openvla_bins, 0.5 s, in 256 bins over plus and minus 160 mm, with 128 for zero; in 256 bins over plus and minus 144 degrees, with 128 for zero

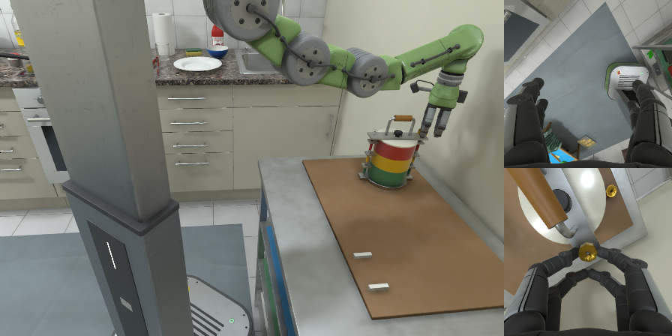R 529 -107 980, -3 83 56, 42 -50 76, 21, tips 18 -18 146, 18 19 146, -18 6 143, -18 -7 142. L -462 -338 1261, -3 83 56, 83 33 -44, 126, tips 18 74 147, 18 -74 147, -18 -74 147, -18 74 147. Base. Camera 629, 3 -83 -56

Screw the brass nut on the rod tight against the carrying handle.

122 131 123 127 154 146 12 128 128 128 128 128 128 128 128 128 128 128 128 128 128 128 128 128 128 255 128 128 128 128 128 128 128 128 128 128 128 128 128 128 128
